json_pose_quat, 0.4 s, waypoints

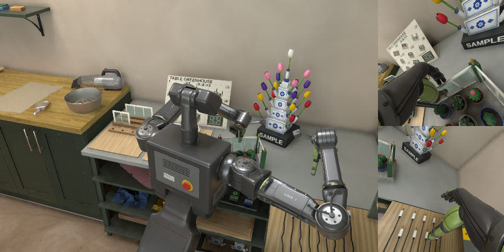R 333 -419 254, 0 0 -100, 100 0 0, 96, tips 15 -12 123, 21 106 124, 4 106 125, -13 107 122, -28 104 102. L 511 2 129, 7 5 -100, -82 -56 -8, 18, tips 16 -30 124, 24 -63 125, 6 -63 125, -10 -41 64, -22 -41 57. Base. Camera -782 -531 1065, 71 47 -53, 54 -84 -1
{"right": {"position": [0.333, -0.419, 0.254], "rotation": [0.001, -0.707, -0.707, 0.001], "gripper": 0.096, "thumb": [0.015, -0.012, 0.123], "index": [0.021, 0.106, 0.124], "middle": [0.004, 0.106, 0.125], "ring": [-0.013, 0.107, 0.122], "little": [-0.028, 0.104, 0.102]}, "left": {"position": [0.511, 0.002, 0.129], "rotation": [0.037, -0.883, 0.467, -0.021], "gripper": 0.018, "thumb": [0.016, -0.030, 0.124], "index": [0.024, -0.063, 0.125], "middle": [0.006, -0.063, 0.125], "ring": [-0.010, -0.041, 0.064], "little": [-0.022, -0.041, 0.057]}, "base": [0.000, 0.000, 0.000]}

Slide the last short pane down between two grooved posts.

{"left": {"position": [0.510, 0.002, 0.189], "index": [0.024, -0.064, 0.126], "middle": [0.006, -0.064, 0.125], "ring": [-0.010, -0.040, 0.066], "little": [-0.021, -0.039, 0.059]}}
